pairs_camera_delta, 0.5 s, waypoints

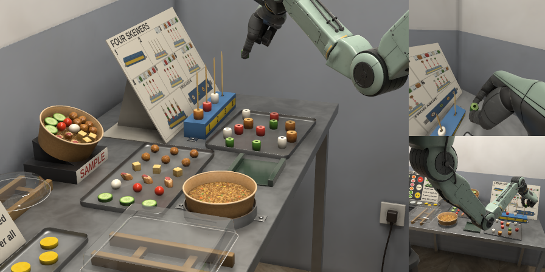R 117 -236 1859, -39 81 43, 23 -37 90, 6, tips 19 38 149, 22 72 150, 8 54 77, -14 51 68. Base. Camera 672, -2 -93 -38

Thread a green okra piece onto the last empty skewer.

position x=-43 y=-26 z=+17 rotation rx=+0.5 ry=+5.9 rz=+2.4 grip=-6 thumb thumb_x=+4 thumb_y=+15 thumb_z=-4 index index_x=+2 index_y=-15 index_z=-5 middle middle_x=+0 middle_y=+0 middle_z=+0 ring ring_x=+0 ring_y=+0 ring_z=+0 | base forward=+0 left=+0 turn_left=+0.0
